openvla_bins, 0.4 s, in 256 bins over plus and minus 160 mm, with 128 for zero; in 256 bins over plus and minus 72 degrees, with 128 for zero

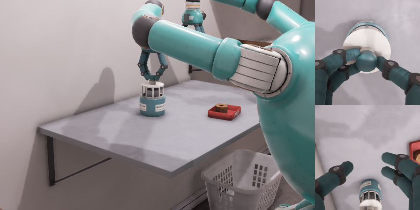R 132 -229 1700, -2 96 29, 78 20 -60, 41, tips 0 -30 145, 12 28 147, -12 28 147. L -17 -104 1548, -1 96 28, 83 16 -53, 18, tips 0 18 144, 12 -18 145, -12 -15 145. Base. Camera 1206, 2 -96 -28

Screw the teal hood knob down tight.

128 128 128 128 128 128 82 128 128 128 128 128 128 128 128 128 129 128 128 128 135 130 5 128 128 128 128 128 128 128 128 128 128 128 128
